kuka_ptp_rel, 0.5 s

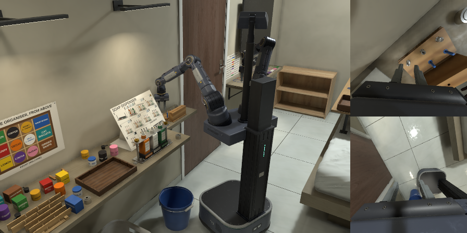R joints 34 15 8 95 -22 63 70, 402 -440 196, 0 0 -100, -100 -4 0, 55. L joints -20 58 -55 78 30 57 -56, 554 305 74, -1 0 -100, -41 -91 0, 29. Torso joints 579. Base. Camera -1305 1409 982, 76 -50 -41, -56 -83 -2

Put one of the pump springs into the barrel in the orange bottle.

R: PTP_REL {A1 -0.02, A2 0.04, A3 0.00, A4 -0.05, A5 -0.02, A6 0.03, A7 0.03}
L: PTP_REL {A1 1.37, A2 1.42, A3 1.43, A4 0.25, A5 0.48, A6 -2.09, A7 -0.88}
